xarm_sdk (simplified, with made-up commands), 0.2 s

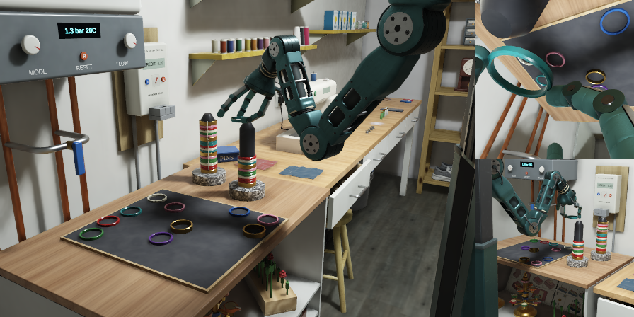R 478 -235 262, 42 11 -90, -32 95 -3, 87, tips 0 -71 153, 0 0 146, -73 42 153. Base. Camera 224 960 523, 21 -93 -30, -98 -22 0
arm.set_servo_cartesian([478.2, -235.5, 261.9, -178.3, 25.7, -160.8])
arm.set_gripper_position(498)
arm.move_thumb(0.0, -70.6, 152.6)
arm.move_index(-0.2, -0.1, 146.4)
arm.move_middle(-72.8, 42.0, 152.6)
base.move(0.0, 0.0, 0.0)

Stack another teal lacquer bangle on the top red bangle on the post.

arm.set_servo_cartesian([460.8, -269.6, 264.1, -178.3, 25.3, -160.4])
arm.set_gripper_position(412)
arm.move_thumb(0.0, -55.1, 154.4)
arm.move_index(-7.5, -4.7, 140.6)
arm.move_middle(-72.7, 42.0, 152.6)
base.move(-0.1, 0.0, 0.0)
